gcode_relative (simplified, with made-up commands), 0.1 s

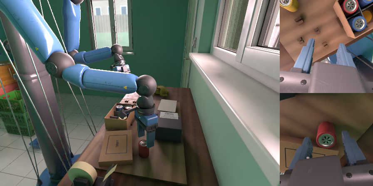R 567 -217 889, 0 0 -100, 64 -77 0, 60. L 369 172 970, 26 -22 -94, -65 -76 0, 46. Base. Camera 643 -684 1282, -19 90 -38, 98 20 -1

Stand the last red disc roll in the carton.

T1 G91 G1 X-0.2 Y0.5 Z-6.1
